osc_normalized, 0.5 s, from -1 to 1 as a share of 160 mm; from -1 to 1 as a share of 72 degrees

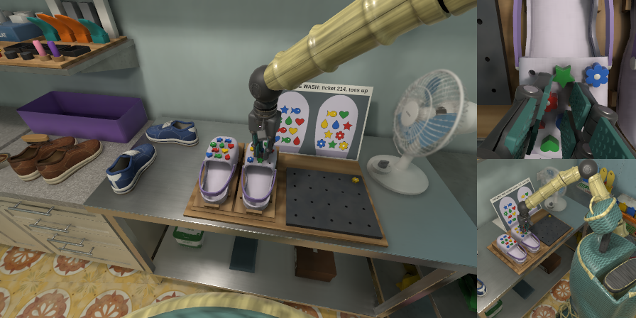R 649 166 172, 11 -1 -99, 8 100 0, 21. Base. Camera 127 33 614, 68 29 -67, 39 -92 0

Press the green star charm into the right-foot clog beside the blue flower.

[0.002, -0.004, -0.038, 0.000, 0.000, 0.000, 1.00, 0.000, 0.000, 0.000]
